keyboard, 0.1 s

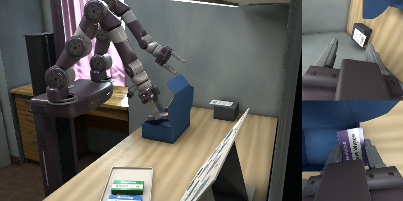R 30 409 1124, 47 87 -14, -30 1 -95, 54. L 140 258 1412, 76 54 -35, -49 84 23, 65. Base. Camera 535, 0 30 96, 100 2 0

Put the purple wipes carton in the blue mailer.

R> d5 r1 w11 j1 x10
